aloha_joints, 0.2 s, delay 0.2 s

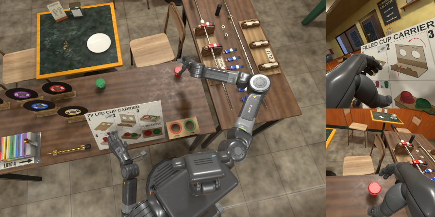R joints 104 64 -116 99 51 -55 110, 566 -388 224, 33 28 -90, 64 -77 0, 79, tips 15 0 124, 23 94 125, 6 94 125, -10 40 67, -21 39 60. L joints -7 26 -22 136 -18 -53 55, 414 146 170, 59 -24 -77, -80 -17 -57, 66, tips 14 -6 124, 21 -87 125, 4 -87 125, -12 -88 122, -27 -90 109. Torso joints 373. Base. Camera 54 112 1357, 29 -21 -93, -57 -82 1
[-0.127, 0.451, -0.391, 2.380, -0.307, -0.924, 0.966, 0.69, 0.014, -0.006, 0.124, 0.021, -0.087, 0.125, 0.004, -0.087, 0.125, -0.012, -0.088, 0.122, -0.027, -0.090, 0.109, 1.823, 1.125, -2.020, 1.732, 0.896, -0.960, 1.924, 0.83, 0.015, 0.000, 0.124, 0.023, 0.094, 0.125, 0.006, 0.094, 0.125, -0.010, 0.040, 0.067, -0.021, 0.039, 0.060, 0.373, 0.000, 0.000, 0.000]

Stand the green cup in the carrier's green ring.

[-0.128, 0.448, -0.394, 2.383, -0.312, -0.927, 0.964, 0.69, 0.015, -0.006, 0.124, 0.021, -0.088, 0.125, 0.004, -0.087, 0.125, -0.012, -0.088, 0.122, -0.027, -0.090, 0.109, 1.823, 1.131, -2.020, 1.736, 0.894, -0.958, 1.923, 0.83, 0.015, 0.000, 0.124, 0.023, 0.094, 0.125, 0.006, 0.093, 0.125, -0.010, 0.040, 0.067, -0.021, 0.040, 0.059, 0.373, 0.070, 0.098, 0.210]
